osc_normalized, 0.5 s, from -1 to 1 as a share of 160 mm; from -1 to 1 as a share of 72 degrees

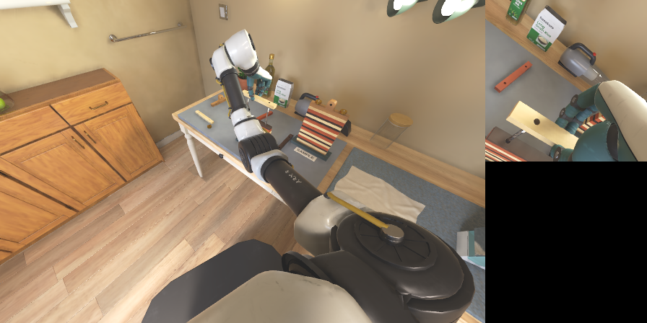R 615 -400 315, 0 -2 -100, 33 -94 2, 17, tips 15 31 124, 23 62 125, 6 62 125, -10 43 56, -22 41 51. Base. Head -29 49. Camera 81 -41 666, 55 -31 -78, -48 -88 2

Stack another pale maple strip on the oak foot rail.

[0.003, -0.002, -0.101, 0.000, 0.000, 0.000, 0.96, 0.000, 0.000, 0.000, 0.000, 0.000, 0.000, 0.000, 0.000, 0.000, 0.000, 0.000, 0.000, 0.000, 0.000, 0.000, 0.000, 0.000, 0.000, 0.000, 0.000]
